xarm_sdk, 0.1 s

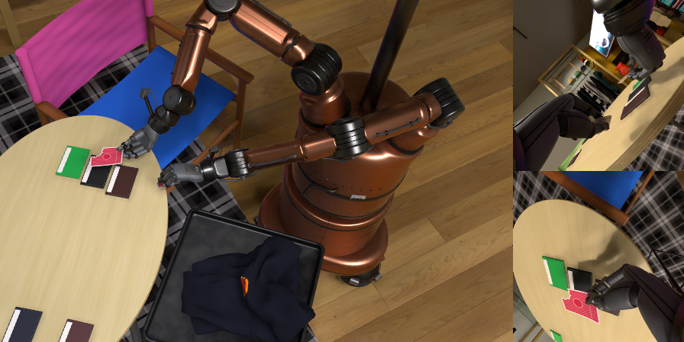R 367 -622 857, 76 -64 -7, -6 4 -100, 0, tips 13 33 106, 18 43 106, 3 41 107, -10 38 102. L 426 -475 847, 36 -58 -73, -35 65 -68, 0, tips 13 -38 104, 13 -50 105, 6 -38 53, -8 -36 47. Camera 1209 -96 2262, -54 -9 -84, -29 95 8
right.set_servo_cartesian([367.4, -622.1, 857.5, -94.1, -0.3, -130.0])
right.set_gripper_position(0)
right.move_thumb(12.6, 32.6, 105.9)
right.move_index(17.9, 43.0, 105.8)
right.move_middle(3.3, 41.4, 106.8)
right.move_ring(-10.1, 38.3, 102.4)
left.set_servo_cartesian([425.6, -474.9, 847.3, -137.1, 1.7, -150.3])
left.set_gripper_position(0)
left.move_thumb(12.9, -38.2, 104.3)
left.move_index(13.5, -49.5, 105.3)
left.move_middle(5.5, -38.0, 53.0)
left.move_ring(-8.4, -35.9, 47.3)

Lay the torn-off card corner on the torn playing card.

right.set_servo_cartesian([368.7, -617.3, 858.0, -94.0, -0.9, -128.5])
right.move_thumb(12.8, 42.7, 102.9)
right.move_index(17.2, 37.1, 103.8)
right.move_middle(3.9, 36.9, 104.3)
right.move_ring(-10.1, 39.0, 102.4)
left.set_servo_cartesian([429.9, -472.3, 866.1, -141.0, 0.8, -151.9])
left.move_thumb(13.7, -48.9, 100.2)
left.move_index(14.9, -39.3, 102.0)
left.move_middle(5.5, -38.0, 52.9)
left.move_ring(-8.3, -35.2, 47.9)
